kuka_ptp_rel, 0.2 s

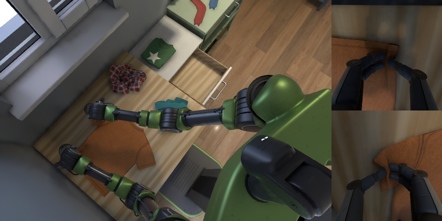R joints -29 35 56 -16 -54 -154, 666 79 775, 0 0 -100, -99 -15 0, 5, tips 0 -9 140, 12 13 144, -12 13 144. L joints 10 14 89 4 -64 162, 613 323 776, -1 12 -99, 100 -8 -2, 4, tips 0 9 140, 12 -12 143, -12 -12 143. Torso joints 574. Base. Camera 210 106 1918, 15 -24 -96, -79 -61 3

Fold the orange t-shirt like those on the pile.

R: PTP_REL {A1 -0.08, A2 -0.52, A3 0.80, A4 -0.02, A5 -0.26, A6 0.01}
R: GRIP(0.0)
R: SET_thumb({thumb_x 0.0, thumb_y 3.7, thumb_z -2.1})
R: SET_index({index_x 0.0, index_y -5.0, index_z -1.9})
R: SET_middle({middle_x 0.0, middle_y -5.0, middle_z -1.9})
L: PTP_REL {A1 0.07, A2 -0.41, A3 0.40, A4 0.06, A5 0.04, A6 -0.08}
L: GRIP(0.0)
L: SET_thumb({thumb_x 0.0, thumb_y -4.4, thumb_z -1.2})
L: SET_index({index_x 0.0, index_y 4.9, index_z -0.8})
L: SET_middle({middle_x 0.0, middle_y 4.5, middle_z -1.1})
